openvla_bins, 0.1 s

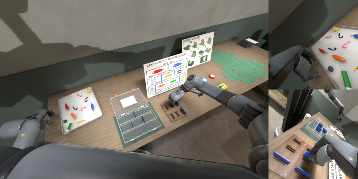R 298 103 747, 0 59 81, -91 34 -24, 0, tips 17 39 123, 24 53 125, 6 52 124, -13 42 58. L -545 193 640, -2 55 83, 40 77 -50, 34, tips 17 -21 123, 26 -72 124, 6 -72 124, -13 -40 66. Base. Head 6 54. Camera 729, 0 -58 -81

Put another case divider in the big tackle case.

119 128 117 128 128 128 0 128 128 128 128 128 128 128 128 128 128 128 128 128 128 128 128 128 128 91 128 128 128 128 128 128 128 128 128 128 128 128 128 128 128 128 128
